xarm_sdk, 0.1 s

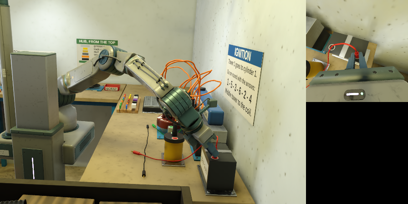R -291 -655 133, 29 -57 -77, -89 -46 1, 11. Base. Camera -1145 -524 512, 96 8 -26, 9 -99 4
arm.set_servo_cartesian([-290.8, -654.8, 132.8, 179.5, -39.8, -62.1])
arm.set_gripper_position(85)
base.move(0.0, 0.0, 0.0)

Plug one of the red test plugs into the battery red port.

arm.set_servo_cartesian([-289.9, -655.0, 133.6, 179.4, -39.9, -62.0])
arm.set_gripper_position(201)
